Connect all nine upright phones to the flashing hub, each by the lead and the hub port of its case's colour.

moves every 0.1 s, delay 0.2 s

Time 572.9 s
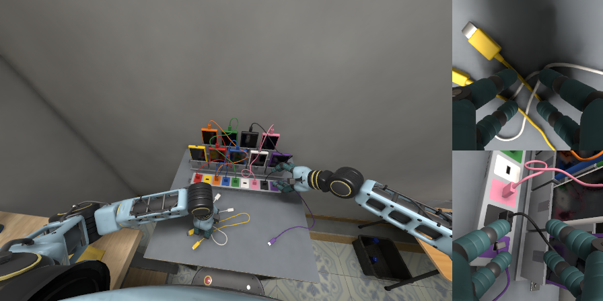C548 R553628332443564551508442581033t519476631i519525631m481525632r481475631e624573240 L484650294500600500532500595019t519518631i519482631m481482631r481518631e409601278

R512510503480515538500
R509511503479513538500
R506515503482510533500e488527500
R501518503487506524500e486526503
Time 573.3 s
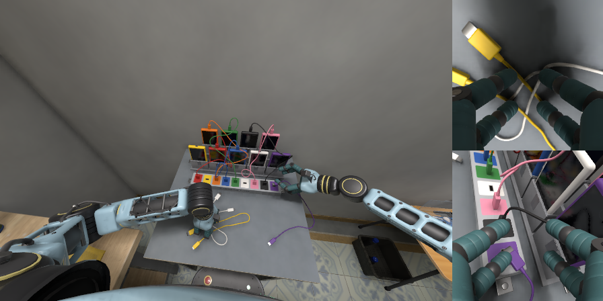C548 R557631333428547551543472586033t519476631i519525631m481525632r481475631e622579237 L484650294500600500532500595019t519518631i519482631m481482631r481518631e409601278

R499517502492503514500e488521503
hold
R498504499498501502500 Lm500500501
Lm500500501
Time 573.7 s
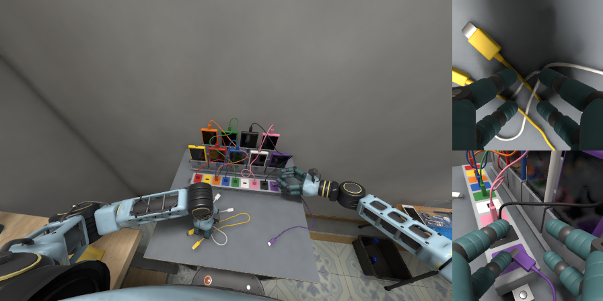C548 R558636334421535550553499585033t519476631i519525631m481525632r481475631e618587238 L484650294500600500532500595019t519518631i519482631m481482631r481518631e409601278

R499500499
Lm500499500
Lm500500499
R498503501
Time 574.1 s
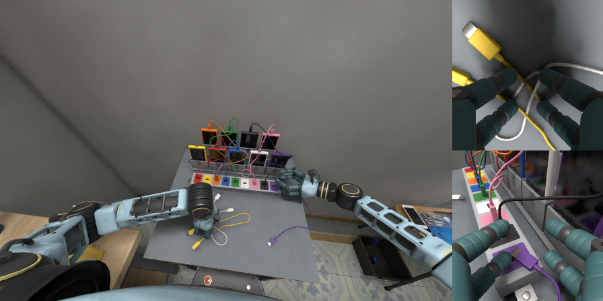C548 R558637334421534550554500584033t519476631i519525631m481525632r481475631e618587238 L484650294500600500532500595019t519518631i519482631m481483631r481518631e409601278

R496505501
R496507501
R497506500
R498505499 Lm500500501
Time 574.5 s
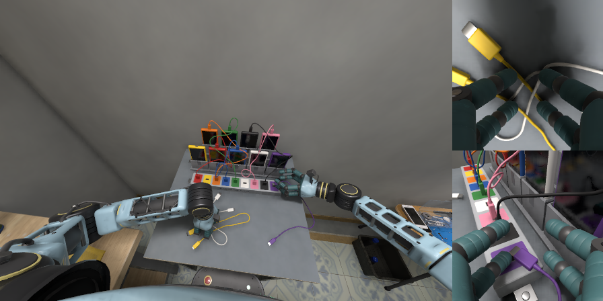C548 R557638334421534550554500584033t519476631i519525631m481525632r481475631e617588239 L484650294500600500532500595019t519518631i519482631m481482630r481518631e409601278

R499503497
R499502495500499500500
R499501493500498500500
R498500492500496500500
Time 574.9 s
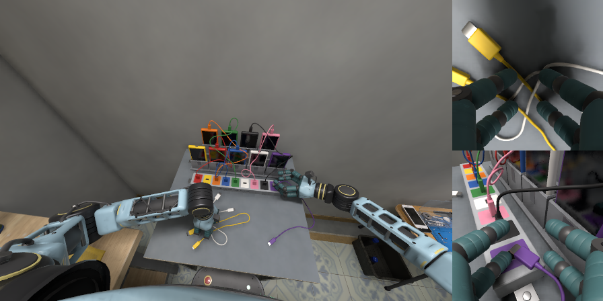C548 R557640334421534550553500585033t519476631i519525631m481525632r481475631e617589239 L484650294500600500532500595019t519518631i519482631m481482631r481518631e409601278

R498500491500495500500
R499499490500494500500
R499499490500494500500
R499499491500494500500
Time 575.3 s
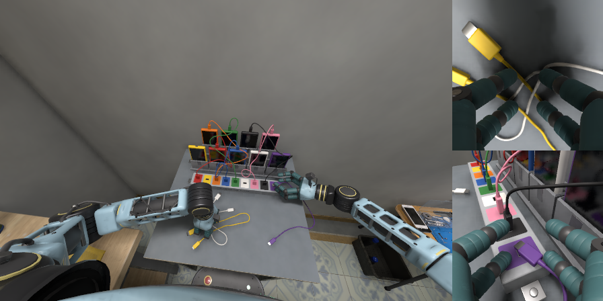C548 R557640331418534546549500587033t519476631i519525631m481525632r481475631e617588238 L484650294500600500532500595019t519518631i519482631m481483631r481518631e409601278

R499500492500494500500
R499500494
hold
R499499498
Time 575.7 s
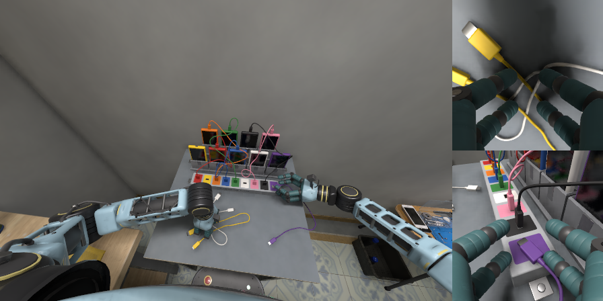C548 R557640328415534541543500590033t519476631i519525631m481525632r481475631e617588238 L484650294500600500532500595019t519518631i519482631m481483631r481518631e409601278

Rm500500499
hold
Rt500501500i500499500m500498500r500501500
R499499501500498500500t500506498i500492498m500492498r500508498
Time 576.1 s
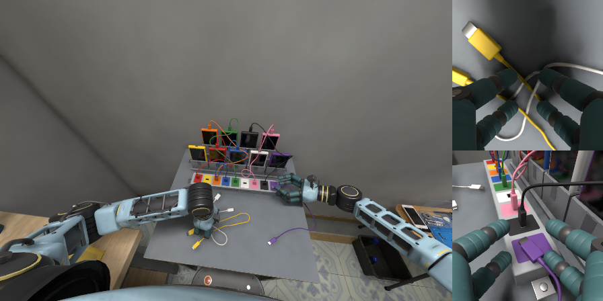C548 R557640328415534540543500590033t519476631i519525631m481525631r481475631e617588238 L484650294500600500532500595019t519518631i519482631m481483631r481518631e409601278

R500498502500494500500t500520493i500471489m500471489r500529489
R499498504500490500500t500508498i500488497m500487497r500513497 Lm500499500
R499498506501488499500t500520492i500471485m500471485r500529485
R497500507501487499500t500490504i500513505m500512504r500488504
R497500507500488499500m500515505r500486505
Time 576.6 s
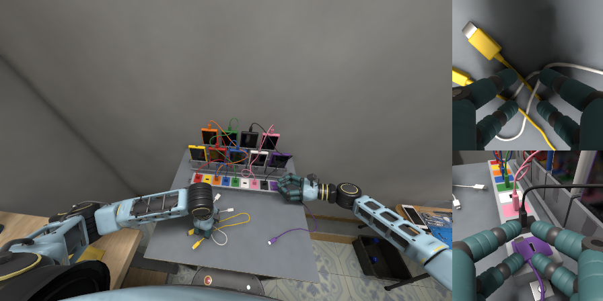C548 R557640329412534534536500593002t519489627i519507626m481510627r481489627e616589242 L484650294500600500532500595019t519518631i519482631m481483631r481518631e409601279

R499499499500500500500m500517505r500482506
Rm500510503r500490503
Ri500504501m500501500r500499500
Rm500497499r500503499
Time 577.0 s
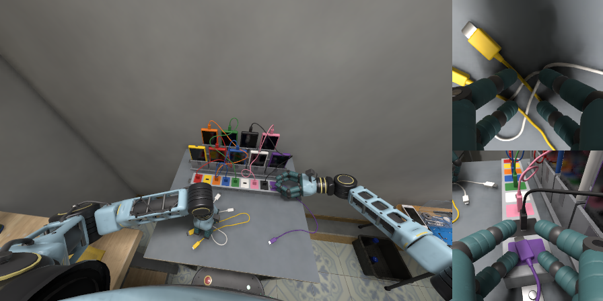C548 R556640330410534527528500596021t519480631i519518630m481523632r481477632e614590244 L484650294500600500532500595019t519518631i519482631m481482631r481518631e409601278

hold
L499500500
hold
Rm500499500
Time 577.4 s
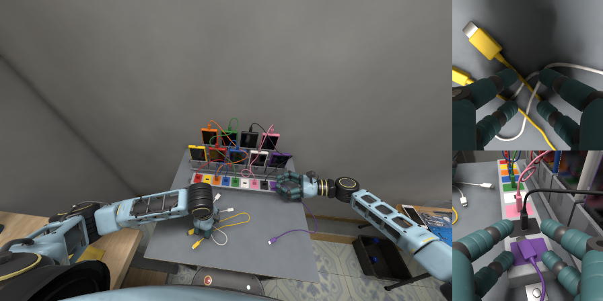C548 R556640330411534529531500595024t519480631i519520631m481522631r481478631e615590244 L484650294500600500532500595019t519518631i519482631m481482631r481518631e409601278

R498500500500498500500
R496500502500495500500
R494500503500493500500 Lm500500501
R493500503500492500500
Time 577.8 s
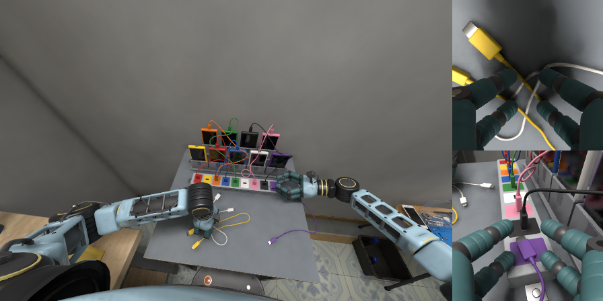C548 R556640330410534528530500595024t519479631i519520631m481521631r481479631e614590245 L484650294500600500532500595019t519518631i519482631m481482631r481518631e409601278

R494501502500494500500
R496501501500496500500
R498501501
R498501500
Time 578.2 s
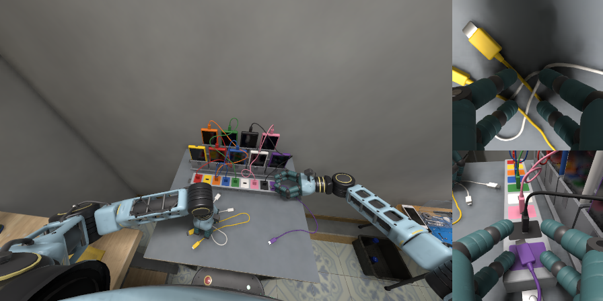C548 R554640331408534521522500598024t519479631i519520631m481521631r481479631e612592249 L484650294500600500532500595019t519518631i519482631m481482632r481518631e409601278

hold
hold
Rt500501500i500499500m500499500r500501500 Lm500500499
Rt500505500i500495500m500484498r500515498
hold
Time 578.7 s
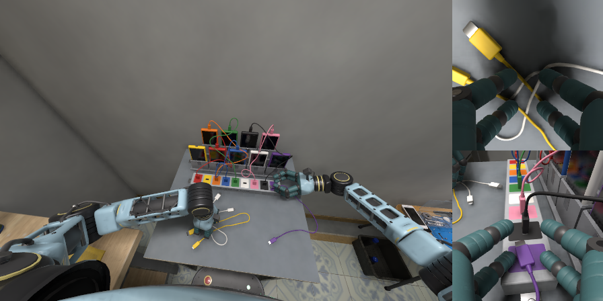C548 R554640331408534520521500598024t519479631i519520631m481521631r481479631e611592250 L484650294500600500532500595019t519518631i519482631m481482632r481518631e409601278

Rm500488499r500512499
Rm498493499r498507499
Rm498494498r498507499
Rm497493498r498506499
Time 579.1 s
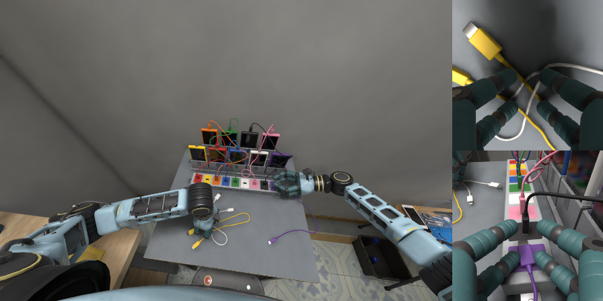C548 R554640331408534520521500598015t519484631i519516631m481514632r481485632e611592250 L484650294500600500532500595019t519518631i519482631m481482631r481518631e409601278

hold
Lm500500501
hold
hold
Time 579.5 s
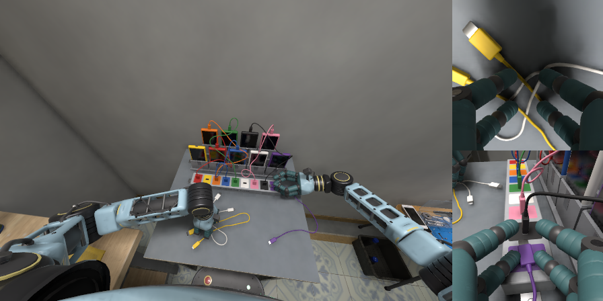C548 R554640331408534520521500598014t519484631i519515631m481514632r481485633e611592250 L484650294500600500532500595019t519518631i519482631m481482631r481518631e409601278

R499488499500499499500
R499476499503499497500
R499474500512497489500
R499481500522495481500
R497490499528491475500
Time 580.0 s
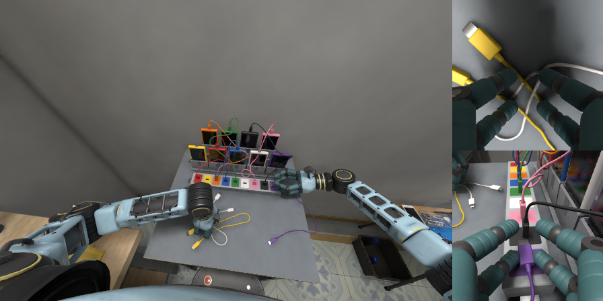C548 R554635331409537520520495598014t519484631i519515631m481513632r481484633e614589248 L484650294500600500532500595019t519518631i519482631m481482631r481518631e409601278

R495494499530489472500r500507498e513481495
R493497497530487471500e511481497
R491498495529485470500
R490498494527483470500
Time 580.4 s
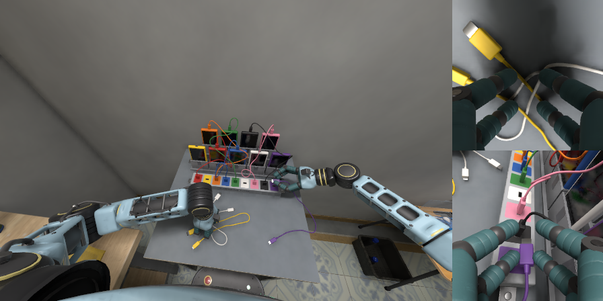C548 R553633331421556526502460592014t519484631i519515631m481510631r481487632e618583246 L484650294500600500532500595019t519518631i519482631m481482631r481518631e409601278

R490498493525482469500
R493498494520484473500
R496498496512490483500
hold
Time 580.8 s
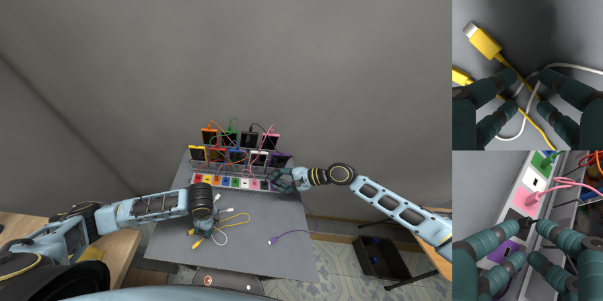C548 R550633329438572531467440573014t519484631i519515631m481507630r481491631e620578246 L484650294500600500532500595019t519518631i519482631m481482631r481518631e409601278

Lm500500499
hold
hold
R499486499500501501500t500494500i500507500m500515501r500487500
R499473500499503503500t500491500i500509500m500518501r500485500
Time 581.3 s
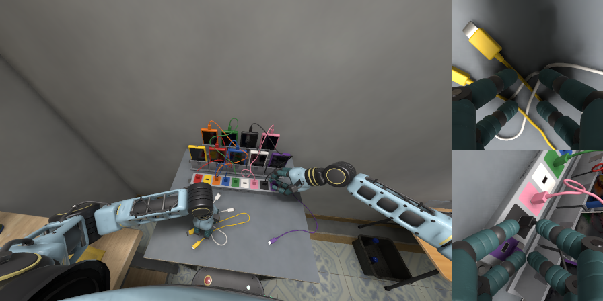C548 R550633329442575532460439569014t519484631i519515631m481507630r481491631e621578247 L484650294500600500532500595019t519518631i519482631m481482631r481518631e409601278

R500464502495510510500r500486500
R500465503490518517500
R503476503486523523500m500503500 Lm500501500
R506488503484525526500 Lm500501501
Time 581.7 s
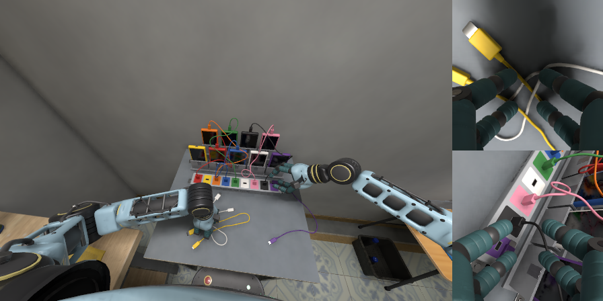C548 R550625330439572534469439573030t519476631i519523631m481523631r481478631e622575245 L484650294500600500532500595019t519518631i519482631m481482630r481518631e409601278

R510500503483524528500
R512509502482523529500
R513516502481521530500
R514521502481520530500
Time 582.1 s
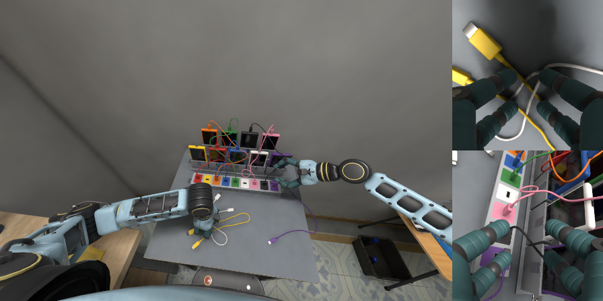C548 R552621331430559540508451587032t519475631i519524631m481524631r481475631e623575241 L484650294500600500532500595019t519518631i519482631m481483631r481518631e409601278

R512526503480519530500
R510530504481517529500
R504532504485512522500
R500530504490508515500
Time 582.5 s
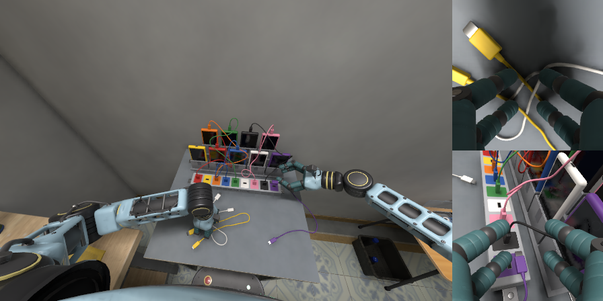C548 R557628332422543545541481589032t519475631i519524631m481524631r481475631e621582238 L484650294500600500532500595019t519518631i519482631m481483631r481518631e409601278

R497521502
hold
Lm500500499
hold
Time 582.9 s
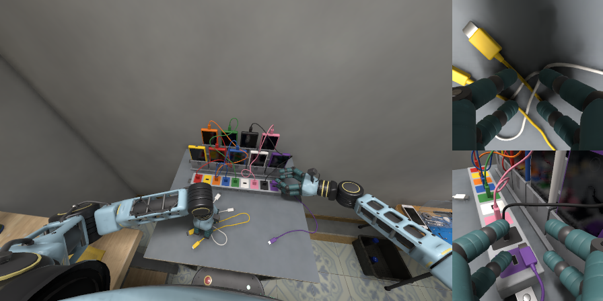C548 R557637334419534548551500586032t519475631i519524631m481524631r481475631e617589238 L484650294500600500532500595019t519518631i519482631m481483631r481518631e409601278

hold
R494501503499503500500t500504499i500494499m500493498r500507498
R490503505499506500500t500518494i500474490m500472489r500527489 Lm500500501
R488506506500506500500t500507498i500490497m500489497r500511497
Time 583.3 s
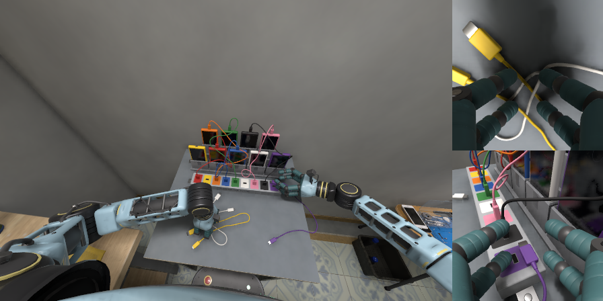C548 R557637334419534548551500586032t519476631i519524631m481524631r481475631e617589238 L484650294500600500532500595019t519518631i519482631m481482631r481518631e409601278

R490507504500505500500t500520492i500471486m500471486r500529486
R494506501500502500500t500492504i500512505m500513505r500488505
R497505498500499500500t500491504m500515506
R499505496500496500500e500499504
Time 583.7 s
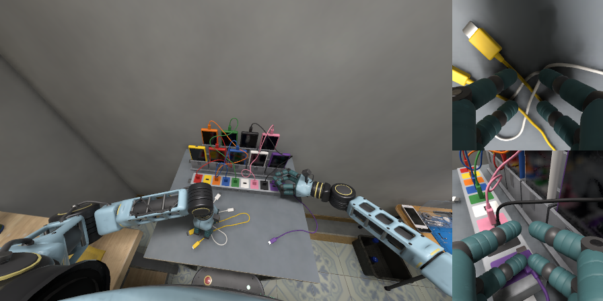C548 R554639336422534553556500583000t519491626i519503624m481505625r481494625e616591239 L484650294500600500532500595019t519518631i519482631m481483631r481518631e409601278

R500505494500493500500m500514504r500486505e500499506
R500505492499490499500m500507501r500484505e499499507 Lm500499500
R500502492500487500500m500502500r500487503e497501509
R501499491500485500500m500499500r500498501 Lm500499500
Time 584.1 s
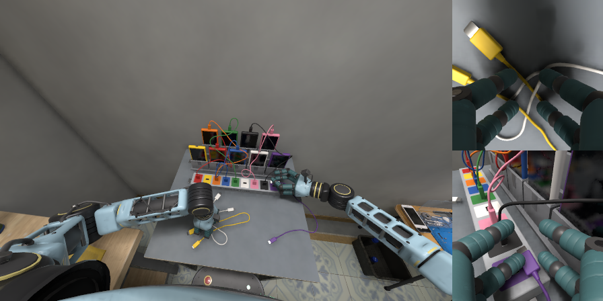C548 R554640335420534549552500585024t519479631i519520631m481521631r481483630e615590241 L484650294500600500532500595019t519518631i519482631m481483631r481518631e409601279

R502499490500485500500r500502500
R502499491500485500500r500504499
R501500492500485500500
R501499493500488500500
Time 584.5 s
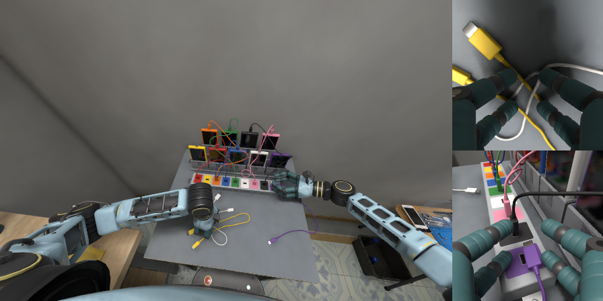C548 R554640331413534535538501593025t519479631i519521631m481521631r481477632e614591244 L484650294500600500532500595019t519518631i519482631m481482631r481518631e409601278

R500499495500491500500
R500499496500495499500
hold
hold
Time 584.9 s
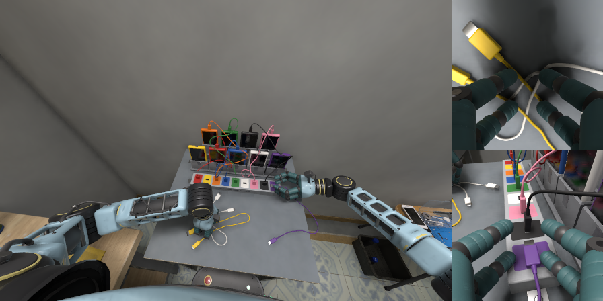C548 R554640329409534523525501597025t519479631i519521631m481521631r481479631e613591247 L484650294500600500532500595019t519518631i519482631m481482631r481518631e409601278

hold
hold
R500500502501494501500
R500500504501488502500
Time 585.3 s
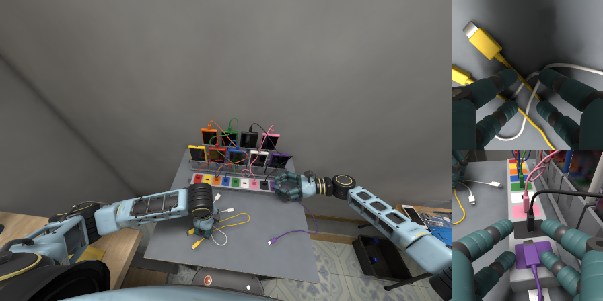C548 R554640329409534522524500597025t519479631i519521631m481521631r481479631e613591247 L484650294500600500532500595019t519518631i519482631m481482631r481518631e409601278

R499501504501489502500
R499501502500493501500
hold
R499501498
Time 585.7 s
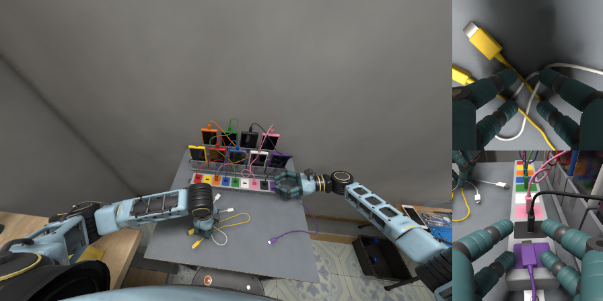C548 R554641330406532513514500599025t519479631i519521631m481521631r481479631e609593252 L484650294500600500532500595019t519518631i519482631m481482631r481518631e409601278

hold
hold
Rt500505500i500495500m500492500r500508500
Rm500484498r500515499
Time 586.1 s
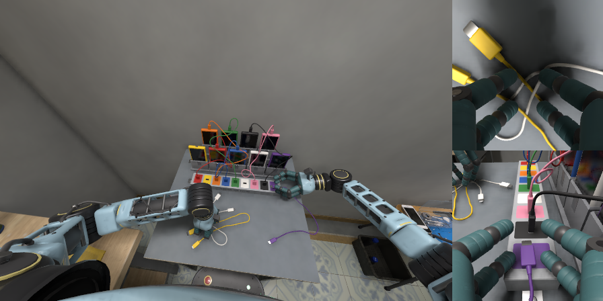C548 R555641330406532512512500599025t519479631i519521631m481521631r481479631e609593253 L484650294500600500532500595019t519518631i519482631m481482631r481518631e409601278

hold
Rt500502500m500490499r500506500
Rm497495499r498505499
Rm497495499r498505499
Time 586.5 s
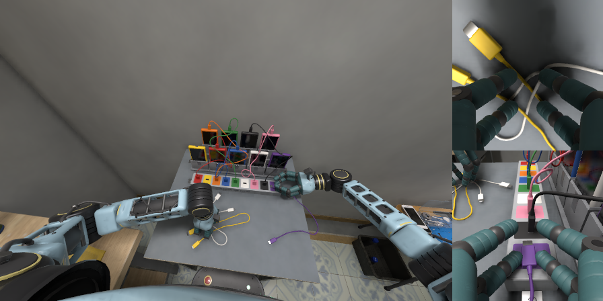C548 R555641330406532512512500599015t519484631i519516631m481515633r481487632e609593253 L484650294500600500532500595019t519518631i519482631m481482631r481518631e409601278

Rm496497499r498505499
Rm496497499r498504499
Rm495498500r498504499
Rm495498500r498503499
Rm495499500r498503499
Rm495500500r498502499
Rm495501500r498501500
Rm495502501r499501500
Rm500481492r500518491
Rm500480491
hold
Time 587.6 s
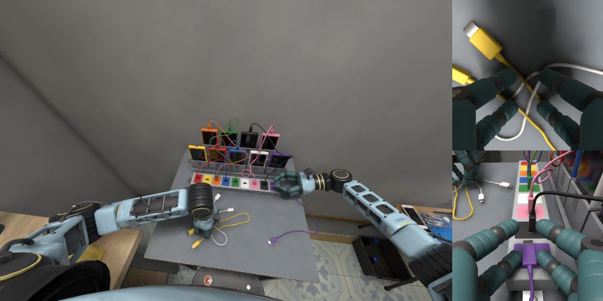C548 R555641330406532512512500599015t519484631i519516631m481516633r481488632e609593253 L484650294500600500532500595019t519518631i519482631m481482631r481518631e409601279

hold
hold
Lm500499501
Rm499481492
Rm499481492
Rm499481492
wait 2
R499488499501500499500 Lm500499500
R499476499503500497500
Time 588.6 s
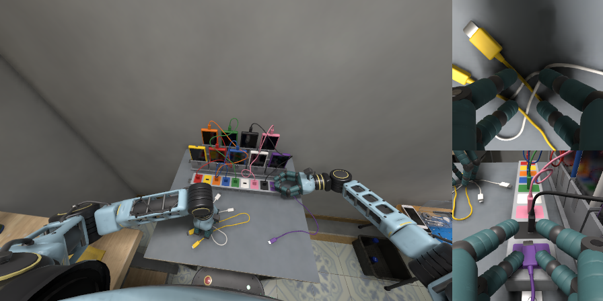C548 R555641330406532512512500599015t519484631i519516631m481515632r481489631e609593253 L484650294500600500532500595019t519518631i519482631m481483631r481518631e409601278

R498470498512498489500
R497474497522495481500
R495482496529492475500
R494488495531489472500
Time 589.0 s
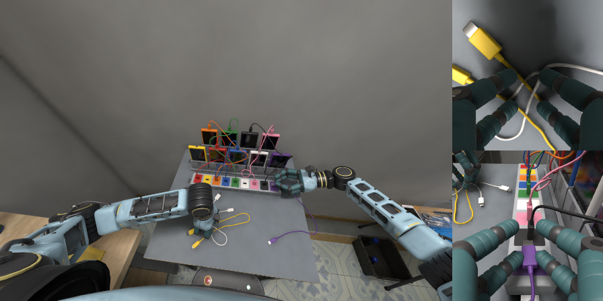C548 R554634330408538513511492599015t519484631i519516631m481515632r481489631e614588249 L484650294500600500532500595019t519518631i519482631m481482631r481518631e409601278

R492492495530487470500e514478495
R492495494528485469500e511480498
R492496494527483469500e508482501
R492497493525481468500
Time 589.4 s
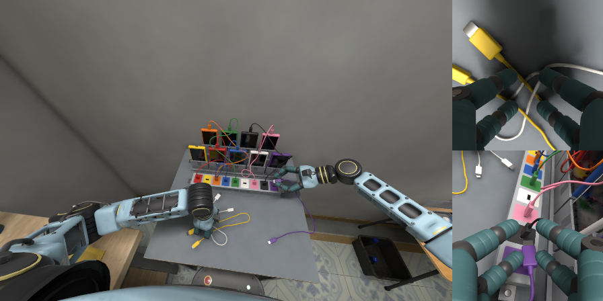C548 R553631329423560520490458590015t519484631i519516631m481515632r481489631e619581247 L484650294500600500532500595019t519518631i519482631m481482631r481518631e409601278

R493498493523479468500
R494499493521478467500
R496500494518477467500
R497500494516476466500
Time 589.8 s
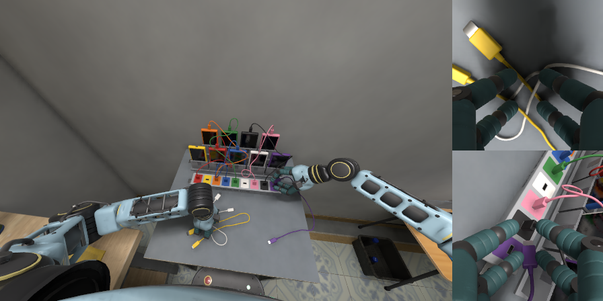C548 R551631327444579525454445569015t519484631i519516631m481515632r481489631e621577248 L484650294500600500532500595019t519518631i519482631m481482631r481518631e409601278

R499500495513475466500
R501501495511474465500
R503503496509473465500
R504507497506474467500
